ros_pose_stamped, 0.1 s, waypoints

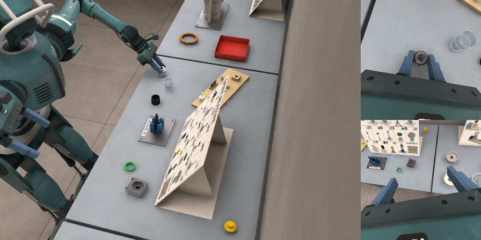R 286 -322 343, 72 17 -67, 29 -95 8, 110. L 385 443 36, 66 0 -75, 0 -100 -1, 31. Base. Camera 818 -903 1092, -18 69 -70, 97 25 1
right_pose: {position: {x: 0.2856, y: -0.3224, z: 0.3427}, orientation: {x: -0.901, y: -0.151, z: -0.406, w: 0.024}}
right_gripper: {position: 0.1100}
left_pose: {position: {x: 0.3846, y: 0.4432, z: 0.0363}, orientation: {x: -0.936, y: 0.004, z: -0.351, w: 0.004}}
left_gripper: {position: 0.0308}
base: {forward: 0.0000, left: 0.0000, turn_left: 0.000}

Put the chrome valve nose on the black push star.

right_pose: {position: {x: 0.2854, y: -0.3225, z: 0.3426}, orientation: {x: -0.901, y: -0.151, z: -0.406, w: 0.024}}
left_pose: {position: {x: 0.3869, y: 0.4352, z: 0.0509}, orientation: {x: -0.936, y: 0.004, z: -0.351, w: 0.004}}
left_gripper: {position: 0.0241}
base: {forward: 0.0000, left: -0.0004, turn_left: 0.000}
